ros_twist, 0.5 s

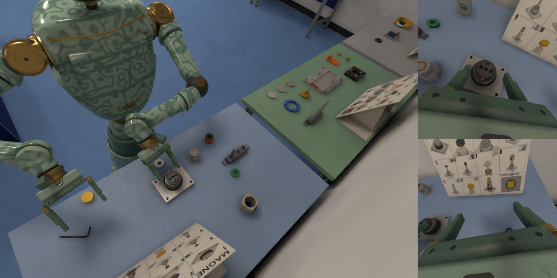R 516 -323 169, 81 12 -57, 15 -99 0, 110. L 513 -34 90, 73 11 -67, 17 -98 2, 73. Base. Camera 846 -204 855, -38 42 -82, 63 77 10

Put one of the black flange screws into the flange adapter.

right_twist: {linear: {x: 0.000, y: 0.000, z: 0.000}, angular: {x: 0.00, y: 0.00, z: 0.00}}
right_gripper: {position: 0.110}
left_twist: {linear: {x: 0.009, y: 0.098, z: 0.047}, angular: {x: -1.01, y: 0.09, z: 1.03}}
left_gripper: {position: 0.081}
cmd_vel: {linear: {x: 0.000, y: 0.000}, angular: {z: 0.000}}
